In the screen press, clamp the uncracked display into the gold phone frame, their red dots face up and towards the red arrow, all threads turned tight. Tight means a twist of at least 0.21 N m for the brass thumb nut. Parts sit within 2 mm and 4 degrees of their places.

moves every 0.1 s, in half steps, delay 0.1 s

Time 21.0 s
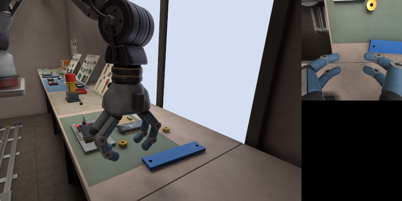C516 R491551326499600499582502558055t518465635i518536635m482536635r482465635e422441368

B500477500
B500489500
hold
hold
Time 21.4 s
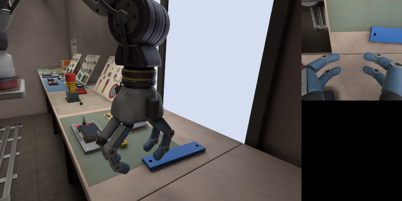C516 R494551321499600499582502558055t518465635i518536635m482536635r482465635e426441363

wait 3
Rt500499501i500501501m500501501r500499501
Rt500491506i500508506m500508506r500492506
Rt500480511i500521511m500521511r500478511
Rt500468511i500529511m500529511r500470511
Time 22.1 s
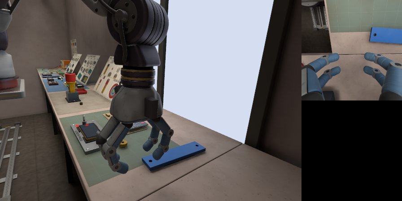C516 R494551321499600499582502558065t518460639i518541639m482541639r482460639e426441364

Rt500472506i500526506m500526506r500474506
Rt500483501i500518501m500518501r500482501
Rt500493499
hold
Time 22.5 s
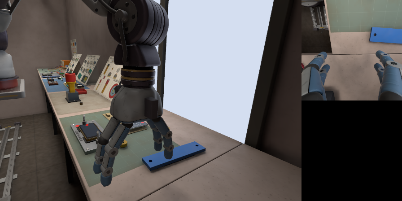C516 R494551321499600499582502558126t518428647i518572647m482572647r482428647e426441364

hold
R501484501500498500500t500507500i500497500m500497500r500503500
R506468508500490500500t500511500i500493500m500494500r500507500
R524468530500464500500t500511500i500491500m500491500r500509500
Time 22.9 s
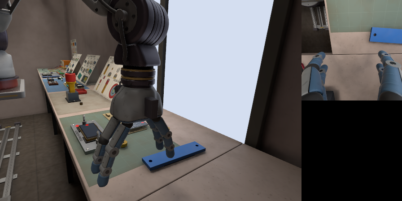C516 R494549321499600499581502559125t518430647i518572647m482572647r482428647e425440364

R542482554500434500500t500509499i500490499m500490499r500510499
R555494572501412501500i500490499m500490499r500510499
R561498581503402500500t500505500i500490500m500490500r500510500
R565502585501398499500t500504500i500490500m500490500r500510500
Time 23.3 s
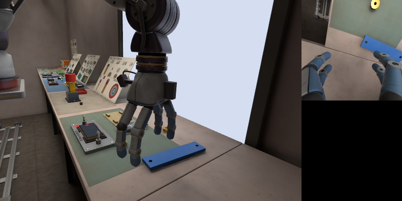C516 R503545333498600499544502590101t518442646i518559646m482559646r482441647e430441372

R563504584501398499500t500505500i500489500m500489500r500511500
R561522581500402500500t500506500i500488500m500488500r500512500
R556542574500410500500t500507500i500488500m500488500r500512500
R540564554500434500500t500508500i500489500m500489500r500511500
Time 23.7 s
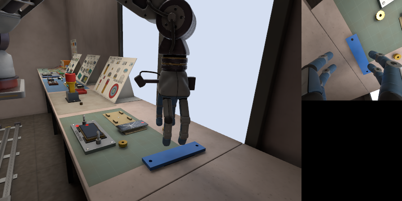C516 R516548350499600499474501596082t518448647i518546646m482546647r482454647e437449381

R523570528501462499500t500508500i500495500m500495500r500505500
R508558511t500508500i500496500m500496500r500504500
R501538504501496499500t500508500
R500520500t500500499i500494500m500494500r500506500
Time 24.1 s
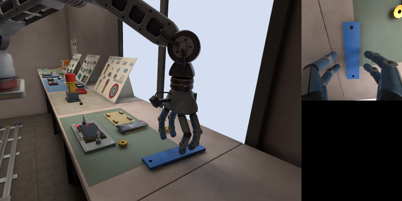C516 R521561356499600499451500587064t518458647i518538646m482539647r482461647e441457382

R499512499t500503500i500490499m500490499r500510499
Ri500501500m500500501r500500499
R500500500i500503500m500503500r500497500
hold
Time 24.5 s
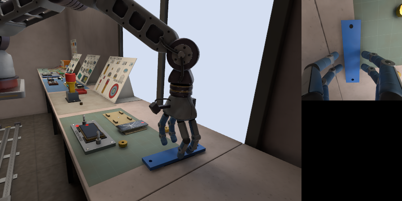C516 R521563356500600500450500587055t518462647i518533646m482533647r482467646e441458382

Rt500501500
hold
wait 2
R501512501
R501524501
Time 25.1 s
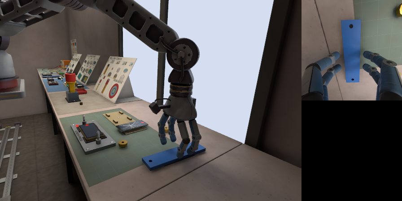C516 R521563356500600500451500587057t518463647i518536646m482537646r482464646e441459382

R501530501
R500526500
R499518501
hold
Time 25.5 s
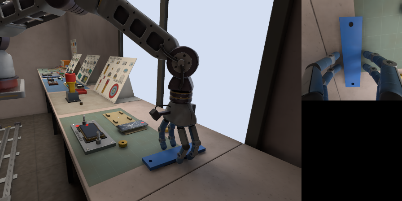C516 R521569356500600500451500587057t518463647i518536646m482537646r482464646e442462381

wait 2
Rt500502500i500498500m500498500r500502500
Rt500505500i500495500m500495500r500505500
Rt500505500
Rt500505500i500495500m500495500r500505500
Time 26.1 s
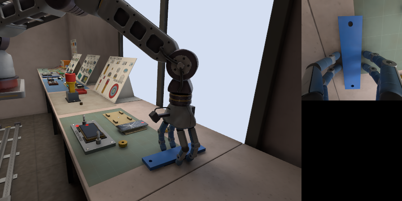C516 R521569356500600500451500587052t518466647i518534646m482534647r482466647e442462382

Rt500505500i500495500m500495500r500505500
Rt500505500i500495500m500495500r500505500
Rt500501500i500499500m500499500r500501500
Rt500506498i500491498m500491498r500508498
Rt500511497i500483496m500483496r500516496
Rt500515496i500479494m500479494r500521494
R500498500
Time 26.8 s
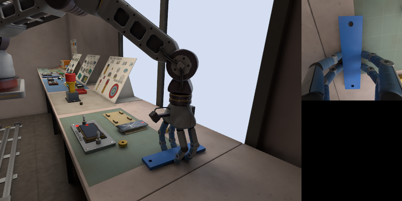C516 R521569356500600500451500587043t518471646i518529646m482529646r482471646e442462382

R500482500
R497460500
R489432503500506500500
R473416510500516500500
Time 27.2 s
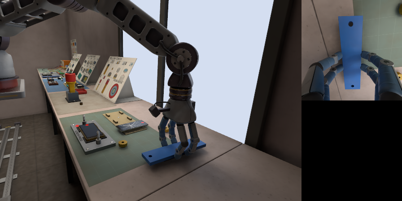C516 R520562356500600500452500588042t518471646i518529646m482529646r482471646e440456382

R443418523500534500500
R412438534500552500500
R391466544500564500500
R383486546500568500500
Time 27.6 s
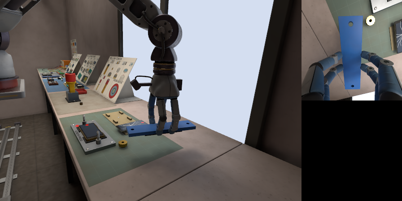C516 R504549363501600499483501599042t518471646i518529646m482529646r482471646e430432386

R380498546500570503500
R380498546500570503500
R380500546501570501500
R380498546501570501500
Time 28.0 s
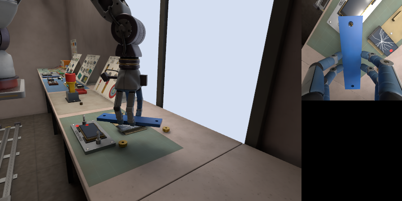C516 R479549373501600499533501594042t518471646i518529646m482529646r482471646e419416391

R380498546501570501500
R385500546501570501500
R398506539501562501500
R418512531501548501500
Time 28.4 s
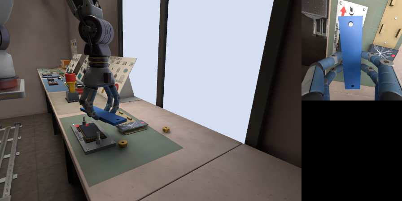C516 R458549381500600500570500571042t518471646i518529646m482529646r482471646e411408394

R449520520500530500500
R477524508499514501500
R494520503
R497510500
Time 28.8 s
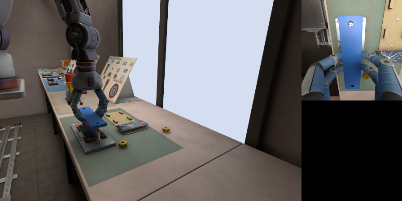C516 R448554385500600499582501557042t518471646i518529646m482529646r482471646e409406395

R500504500
hold
hold
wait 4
R500504500503500500500
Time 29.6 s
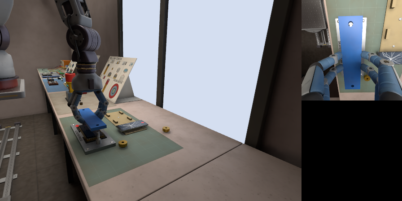C516 R448554385500600499582501557042t518471646i518529646m482529646r482471646e410407395

R500510500
R501512499
R500514500
R500520500
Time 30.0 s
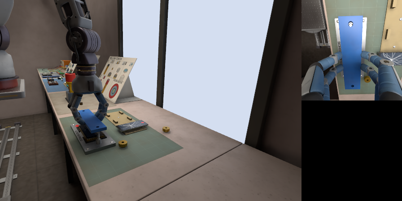C516 R449556385500600500582500557042t518471646i518529646m482529646r482471646e412408394

R500526500
R500528500
R499526499
R499518499
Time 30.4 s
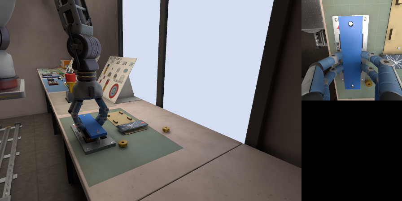C516 R449562385500600500582500557042t518471646i518529646m482529646r482471646e416412393

R500512500
hold
hold
hold
